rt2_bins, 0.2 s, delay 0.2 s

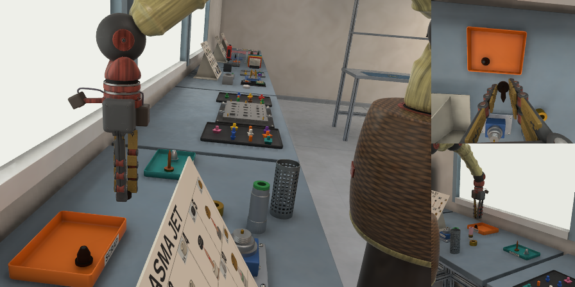R 665 412 137, -1 -1 -100, 29 -96 0, 28. Camera 349 1022 460, 21 -92 -31, -97 -25 8

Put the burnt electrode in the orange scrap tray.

0 136 129 110 129 127 125 255
